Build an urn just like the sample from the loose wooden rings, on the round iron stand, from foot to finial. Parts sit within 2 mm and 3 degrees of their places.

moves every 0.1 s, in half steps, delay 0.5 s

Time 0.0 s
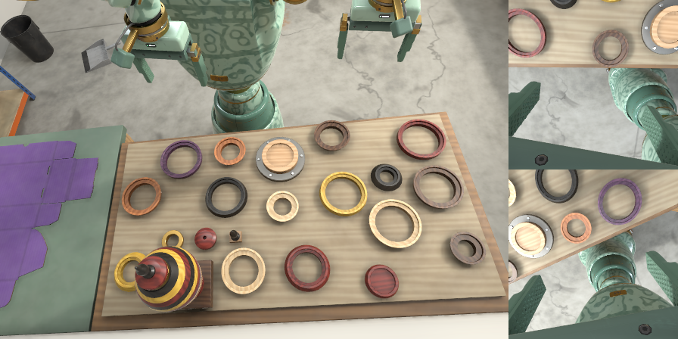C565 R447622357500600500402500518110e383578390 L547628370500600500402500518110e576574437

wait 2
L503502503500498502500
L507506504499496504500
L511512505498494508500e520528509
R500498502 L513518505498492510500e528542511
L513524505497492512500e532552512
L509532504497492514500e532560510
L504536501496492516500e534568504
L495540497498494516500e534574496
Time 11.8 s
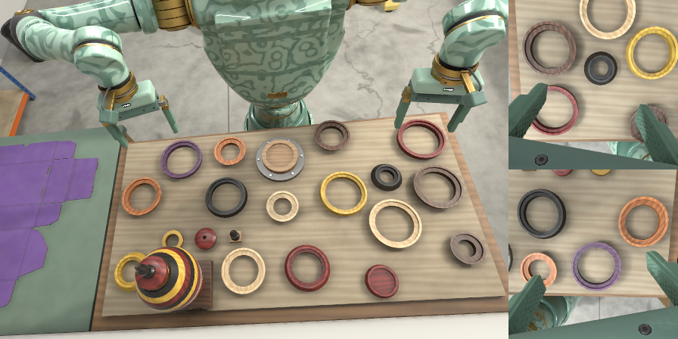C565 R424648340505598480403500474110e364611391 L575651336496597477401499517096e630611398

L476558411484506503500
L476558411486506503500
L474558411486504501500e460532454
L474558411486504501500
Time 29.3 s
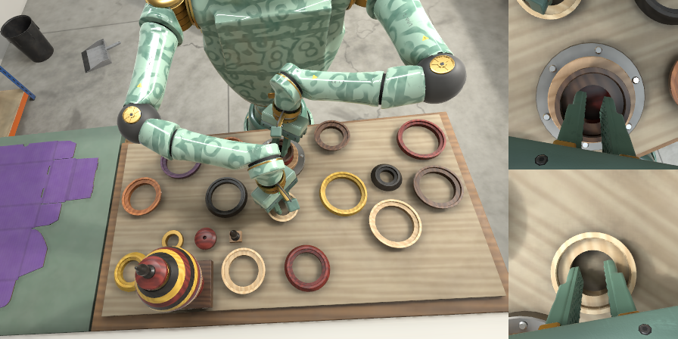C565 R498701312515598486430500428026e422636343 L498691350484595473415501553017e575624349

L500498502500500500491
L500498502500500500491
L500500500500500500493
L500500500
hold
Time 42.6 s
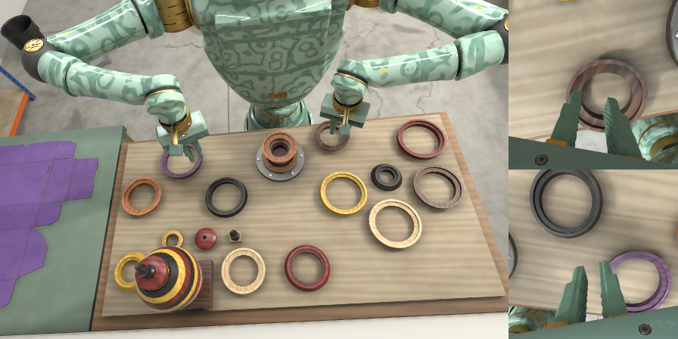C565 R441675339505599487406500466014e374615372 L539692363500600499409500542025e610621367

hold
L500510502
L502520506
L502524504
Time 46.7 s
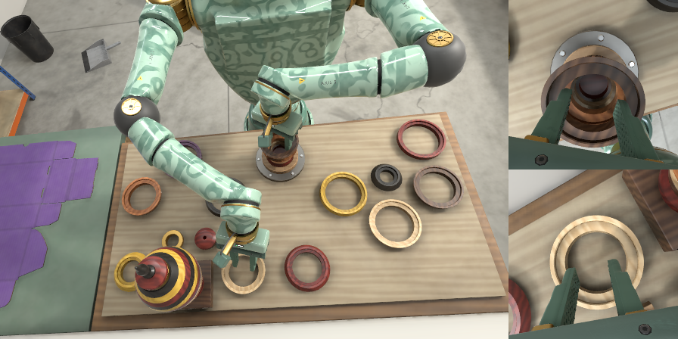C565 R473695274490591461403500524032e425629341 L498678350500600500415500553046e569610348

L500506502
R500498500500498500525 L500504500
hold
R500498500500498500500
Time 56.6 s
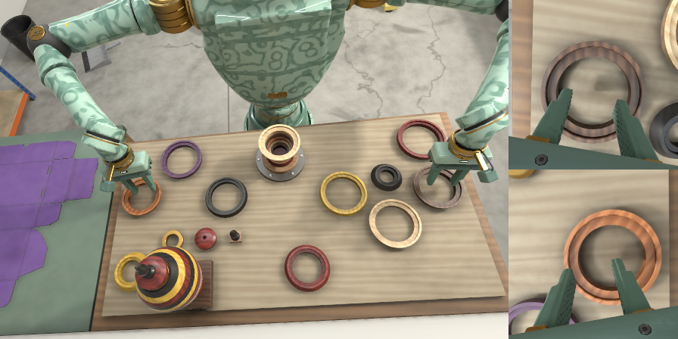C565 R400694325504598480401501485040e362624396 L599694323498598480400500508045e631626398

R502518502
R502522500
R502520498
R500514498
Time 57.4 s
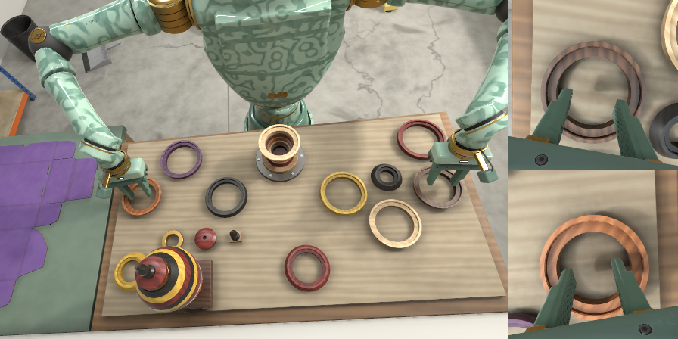C565 R397699324503598480401500486040e362625396 L599694323498598480400500508045e631626398

R500498502498498500500
hold
hold
hold
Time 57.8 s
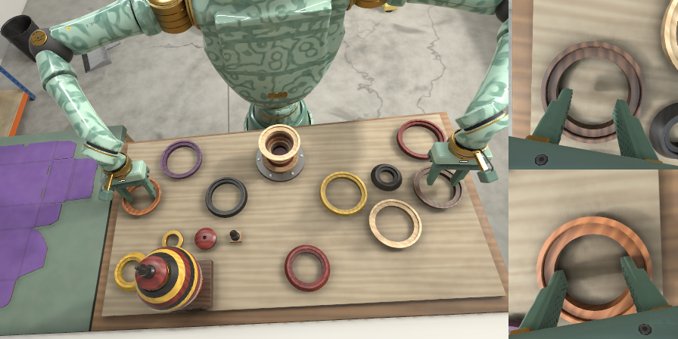C565 R397701324503598480401500486062e362626395 L599694323498598480400500508045e631626398

R508480502500498500500
R520458505500496500500
R541438512500494500500
R563432517502492500500
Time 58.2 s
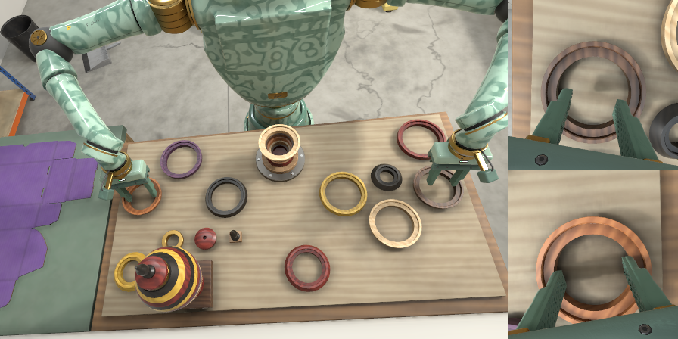C565 R397701324503598479401500485062e362625396 L599694323498598480400500508045e631626398

R577434520502490500500e505480478
R587440522500486500500
R591448524500486500500
R595456524500484500500
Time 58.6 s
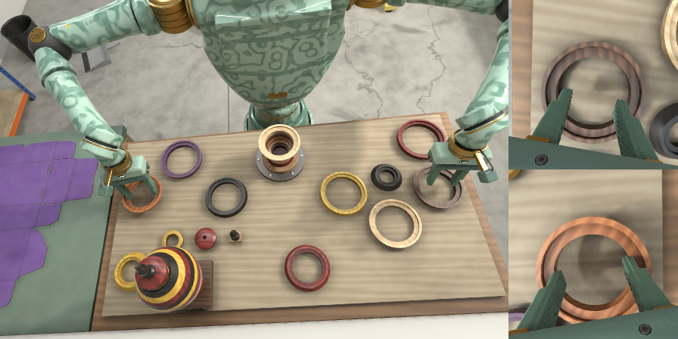C565 R400695325503598479402500483062e362625396 L599694323498598480400500508045e631626398

R597460523500484500500
R599464525502484500500
R599470527502484498500
R601474527500482498500e549470430
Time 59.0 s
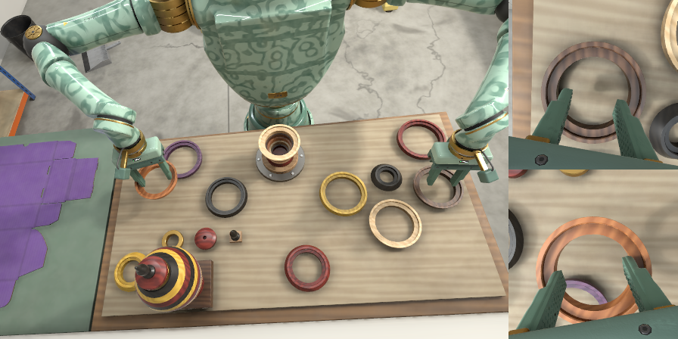C565 R417681329505598479403500474062e363621392 L599694323498598480400500508045e631626398

R601476527500482500500e561462427
R603480525500484500500
R603484527500484498500
R603490527500484498500 L500500502
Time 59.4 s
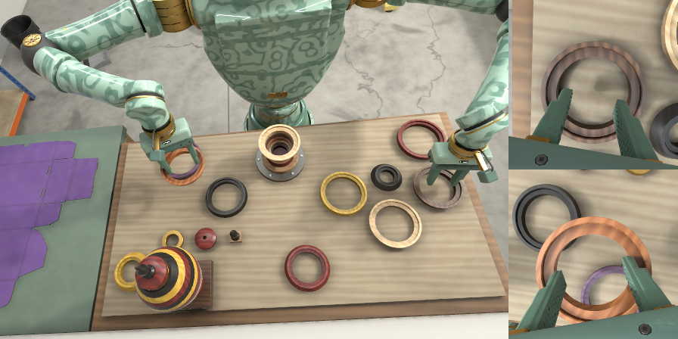C565 R438673334507598481407499463062e369617379 L599694323498598480400500508045e631626398

R603492527500484498500
R603496525500486498500
R603504525500488498500
R597512525500490498500
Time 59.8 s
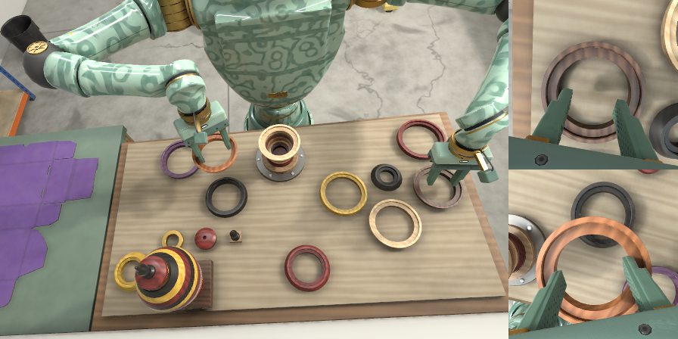C565 R460669339509598481412499452062e382610364 L599694323498598480400500508045e631626398

R579518520500492498500
R557520515500494498500
R530512507
R508504502
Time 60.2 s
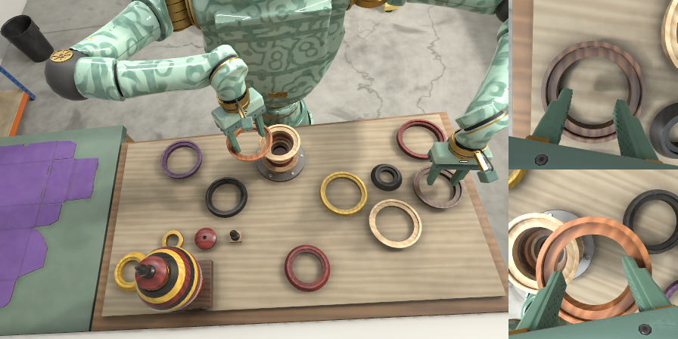C565 R482667345511598483418499443062e402605350 L599694323498598480400500508045e631626398

hold
hold
hold
R500506500 L498510498
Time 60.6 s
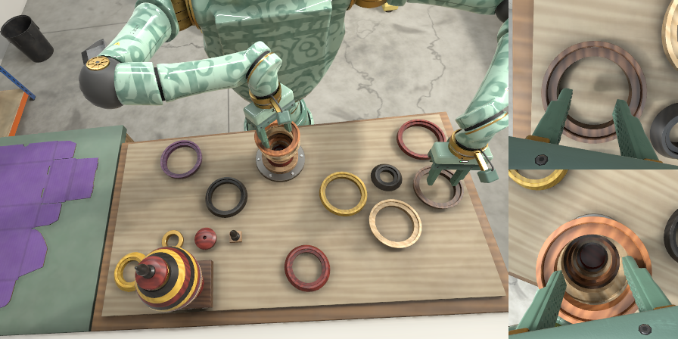C565 R498671349512598483421499439062e421605344 L599694323498598480400500508045e631626398

R500514500 L496520496
R500514500 L496522496
R500508500e502512498 L500518496
R500508502e500512498 L500512498
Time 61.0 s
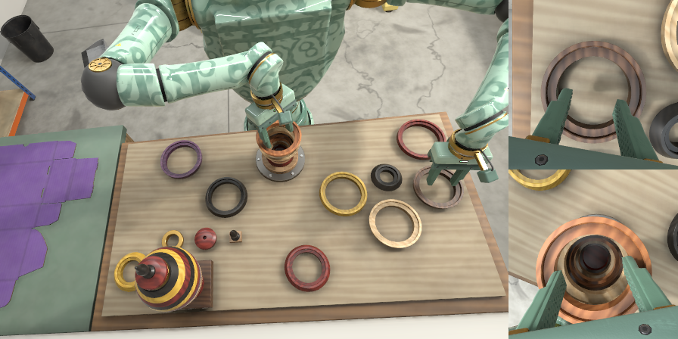C565 R498672349513598483421500439062e421605344 L599694323498598480400500508045e631626398

R500508502e500512498 L500508500498500500519
R498506500
R498504500 L500500502500502500526
L498498502500504500500
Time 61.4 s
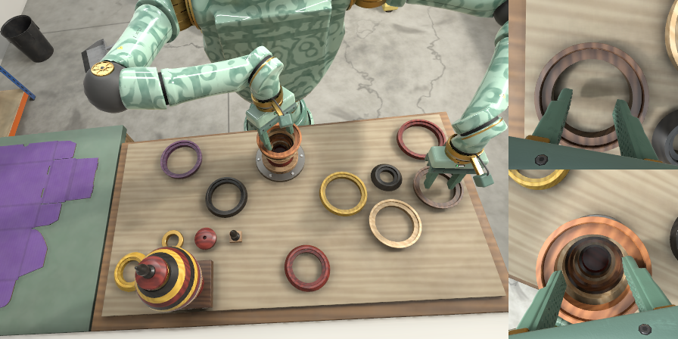C565 R498674349513598483421500439062e422607343 L599698322498598480400500508045e631627397

R500500502 L500498500
L500498500
hold
hold
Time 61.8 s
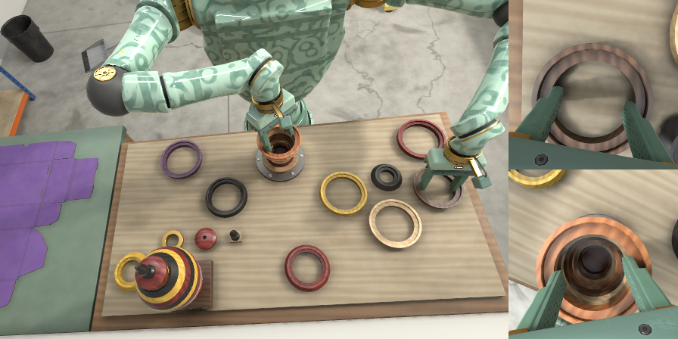C565 R498676349513598483421500439062e422609343 L599700322498598479400500508069e630628396

hold
R500500502500500500490
R500500502500500500490
R500500500500500500490
R500500500500500500488
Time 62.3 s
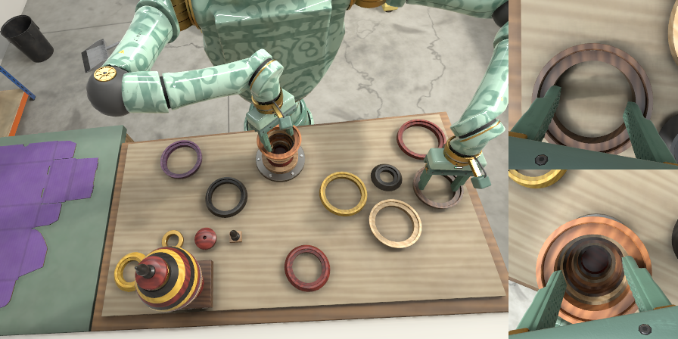C565 R498676349513598483421500439062e422610343 L599700322498598479400500510069e630628397

hold
hold
R498490502 L498486502
R496474506 L494462502500502500500
R484464503 L480440505500504500500
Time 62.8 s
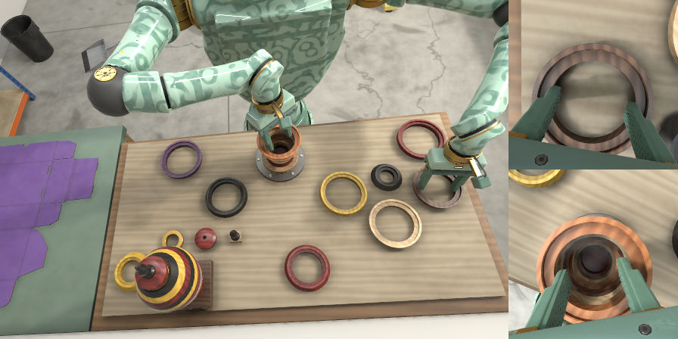C565 R498676349513598483421500438048e422610343 L599700322498598479400500510069e630628397

R466468492500502500500 L457424512500506500500
R445476481502506500500 L435420519500510500500
R427482477502508502500 L419428522500512500500e493472482
R417488476502510502500 L409440524502512500500
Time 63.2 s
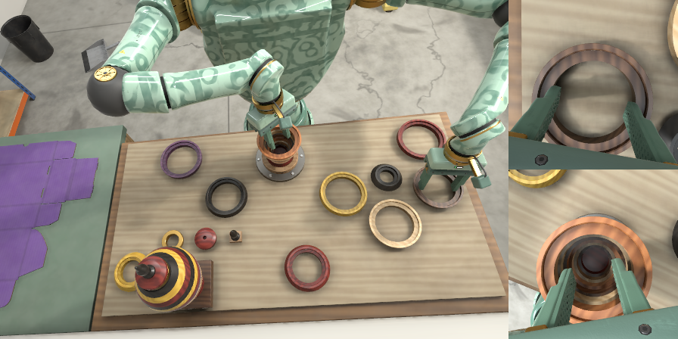C565 R498675349513598484421500439040e422609343 L599699322498598479400500510069e630627397

R415496480502512502500 L403450526502512500500
R413502484504514502500 L399458527500514500500
R412506488504514502500 L397462527500516500500
R412512492504516502515 L395466529500516502500
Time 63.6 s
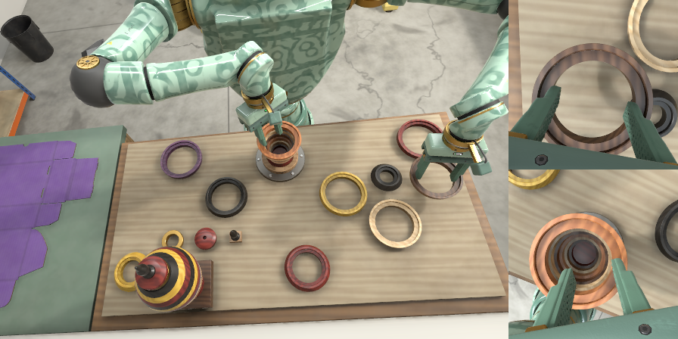C565 R491669347513598484420500440040e414605346 L591684324497598479401500514069e631623397

R414520496504516502500 L395472529502514502500
R416526502502516502500 L397476529502514502500
R418532506502516504500 L395478529500516500500
R421538512504514504500 L392482531500516500500
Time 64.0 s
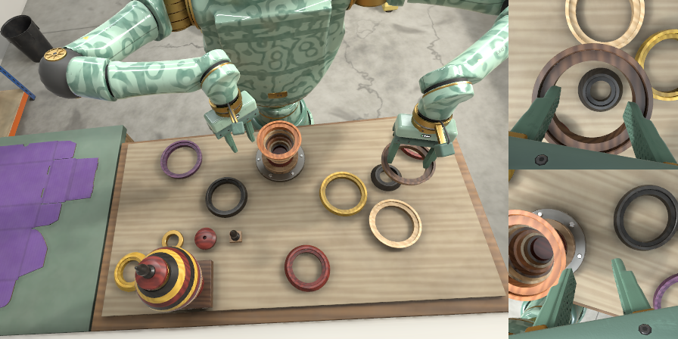C565 R473668343510598485415501447040e396606354 L570673330496598479403501524069e627618389

R425542517504514502500 L392486531500516502500
R427546521504514502500 L395492529500514502500
R431548523502514502500 L395494529500512502500
R437552527502512502500 L392500531500512502500
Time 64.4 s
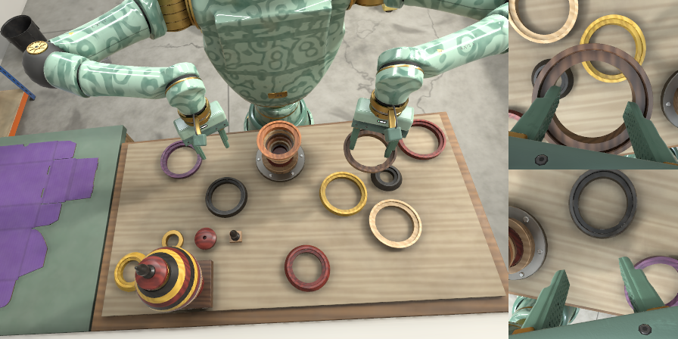C565 R454672342508599486410501457055e380611366 L548667336493598480406500534069e618612376

R445552529502510502500 L394508531500512500500
R455546528502508502500 L409514526500508500500
R469538523502506500500 L429518519500506502500
R483524517 L455516512
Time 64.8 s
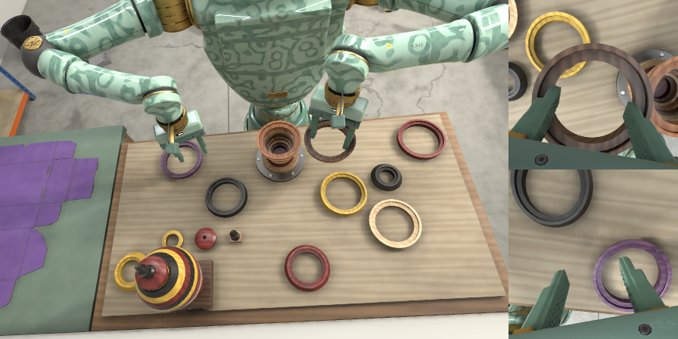C565 R438681345505599488406501467055e369618379 L525664342491598481411500545069e602606362

R494510508 L482508505
hold
hold
hold
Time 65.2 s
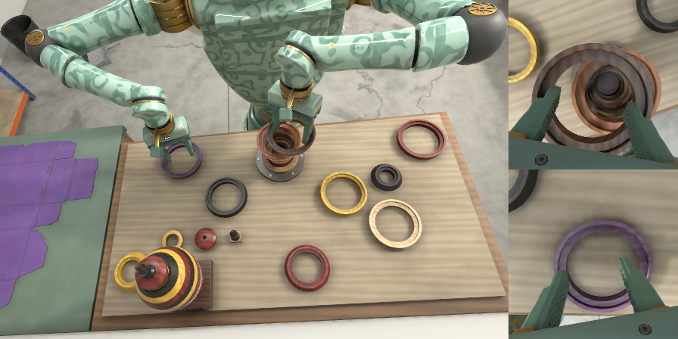C565 R425692351503599489403500475055e363623392 L503665349490598482414501552069e580603352

hold
hold
L504500500
hold
